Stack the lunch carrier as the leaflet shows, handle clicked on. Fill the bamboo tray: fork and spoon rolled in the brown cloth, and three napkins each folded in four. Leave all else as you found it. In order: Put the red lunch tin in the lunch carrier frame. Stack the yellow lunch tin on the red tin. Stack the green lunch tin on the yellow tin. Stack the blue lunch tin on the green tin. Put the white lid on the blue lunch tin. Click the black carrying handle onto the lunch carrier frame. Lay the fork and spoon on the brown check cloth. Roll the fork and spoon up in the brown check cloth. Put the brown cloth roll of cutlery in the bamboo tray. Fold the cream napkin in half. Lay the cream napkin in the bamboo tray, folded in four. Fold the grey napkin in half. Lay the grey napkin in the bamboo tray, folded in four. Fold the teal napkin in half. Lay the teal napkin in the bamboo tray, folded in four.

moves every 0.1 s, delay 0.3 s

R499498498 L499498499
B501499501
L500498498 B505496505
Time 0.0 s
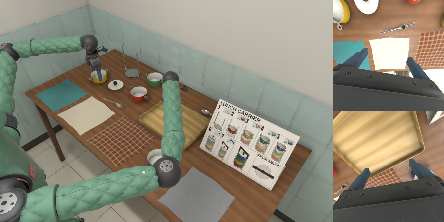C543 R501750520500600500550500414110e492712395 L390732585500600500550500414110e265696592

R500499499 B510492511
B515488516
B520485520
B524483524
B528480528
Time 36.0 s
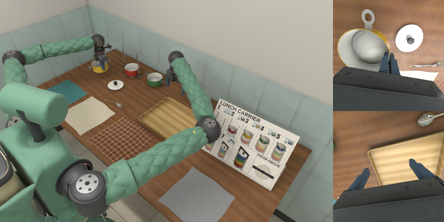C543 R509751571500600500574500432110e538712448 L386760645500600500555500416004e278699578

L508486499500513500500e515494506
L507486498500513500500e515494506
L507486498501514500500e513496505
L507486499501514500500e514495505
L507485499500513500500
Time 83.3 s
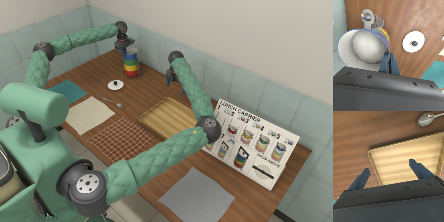C543 R509750571500600500574500432110e538712448 L422748663501600499433500426004e318694589

hold
L500498498
hold
hold
hold
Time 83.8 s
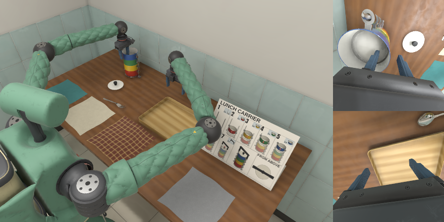C543 R509750571500600500574500432110e538712448 L422748663501600499433500426050e318694589

hold
L500491499
L500484498
L499478497
L498475496
L494475489
L489480481e493495498
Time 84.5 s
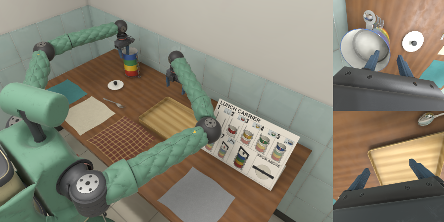C543 R509751571500600500574500432110e538712448 L422744662501600499433500426050e318692588

L483488473e483498497
L480494467e477502496
L479499465
L481502468
L485510473
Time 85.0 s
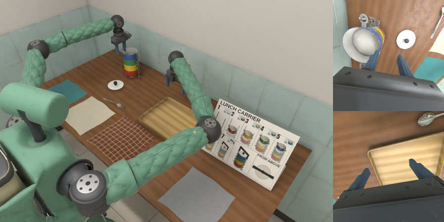C543 R509750571500600500574500432110e538712448 L418735655501600500433500426050e310689587

L488519478
L491528483e494510500
L493534488
L494536490
L495537491
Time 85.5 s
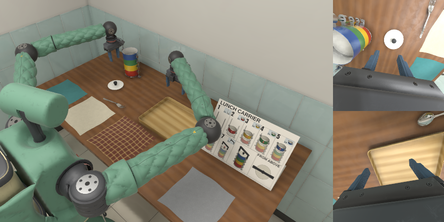C543 R509750571500600500574500432110e538712448 L408740640501600500433500426050e294693583

L497537492
L497537494e505511503
L498532496e506509503
L500526498e509508504
L500520498
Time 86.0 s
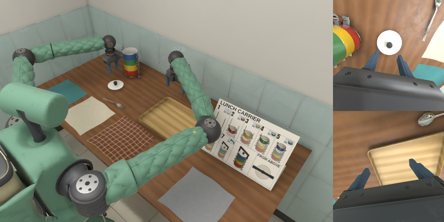C543 R509750571500600500574500432110e538712448 L405763635500600499433500426050e289701583

L500514498
L500507499
L500500499
hold
hold
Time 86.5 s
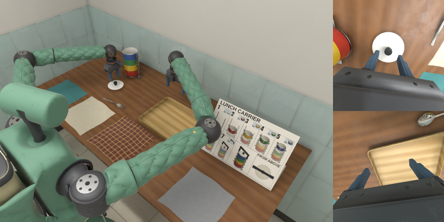C543 R509750571500600500574500432110e538712448 L405776634500600499433500426050e289704583

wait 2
L500499499
L500501499
L500503499
L500504499
L499504498
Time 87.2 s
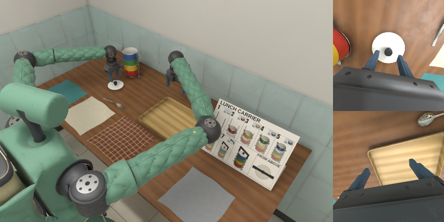C543 R509750571500600500574500432110e538712448 L405776634501600499433500426050e289704583

L499504498
L500503499
L500503499501500501500
L500503499
L500504499
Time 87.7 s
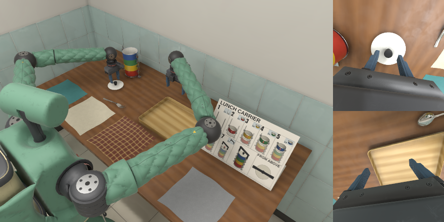C543 R509750571500600500574500432110e538712448 L405779634501600499433500426050e289705583

L500504499
L499504499
L499503499
L500503499
L500504498
